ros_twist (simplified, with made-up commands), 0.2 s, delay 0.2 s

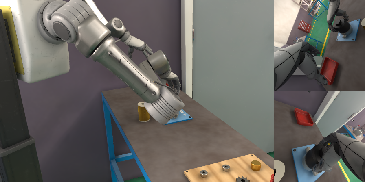R 602 -184 105, 0 -2 -100, 98 19 0, 74, tips 11 7 134, 25 96 135, 6 99 135, -12 94 131. L 677 65 232, 34 18 -92, -47 88 0, 94, tips 10 4 134, 25 -106 136, 6 -107 135, -11 -107 131. Base. Camera -409 -979 624, 66 66 -35, 69 -72 -6

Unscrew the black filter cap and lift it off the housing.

right_twist: {linear: {x: -0.009, y: -0.011, z: 0.000}, angular: {x: 0.03, y: 0.02, z: 2.11}}
right_gripper: {position: 0.059}
right_thumb: {thumb_x: -0.001, thumb_y: 0.001, thumb_z: -0.005}
right_index: {index_x: 0.000, index_y: 0.000, index_z: 0.000}
right_middle: {middle_x: 0.000, middle_y: 0.000, middle_z: 0.000}
right_ring: {ring_x: 0.000, ring_y: 0.000, ring_z: 0.000}
left_twist: {linear: {x: 0.000, y: 0.000, z: 0.000}, angular: {x: 0.00, y: 0.00, z: 0.00}}
left_gripper: {position: 0.094}
left_thumb: {thumb_x: 0.000, thumb_y: 0.000, thumb_z: 0.000}
left_index: {index_x: 0.000, index_y: 0.000, index_z: 0.000}
left_middle: {middle_x: 0.000, middle_y: 0.000, middle_z: 0.000}
left_ring: {ring_x: 0.000, ring_y: 0.000, ring_z: 0.000}
cmd_vel: {linear: {x: 0.000, y: 0.000}, angular: {z: 0.00}}
